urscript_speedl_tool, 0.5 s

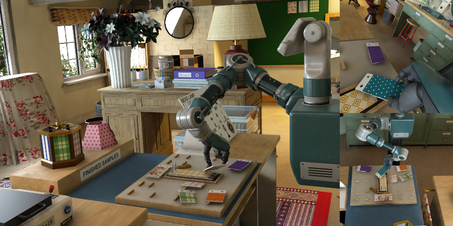R 136 497 1411, -6 97 23, 98 1 22, 22, tips 15 24 124, 15 77 125, 6 45 62, -10 43 56, -22 42 51. Camera 597, -1 21 98, 100 6 0

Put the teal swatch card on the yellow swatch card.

speedl(in_tool([0.099, -0.046, 0.024, 0.34, -0.02, -1.36]), a=5)
rq_move(237)
set_thumb([0.000, 0.010, -0.004])
set_index([0.000, -0.010, -0.003])
set_middle([0.000, 0.000, 0.000])
set_ring([0.000, 0.000, 0.000])
set_little([0.000, 0.000, 0.000])
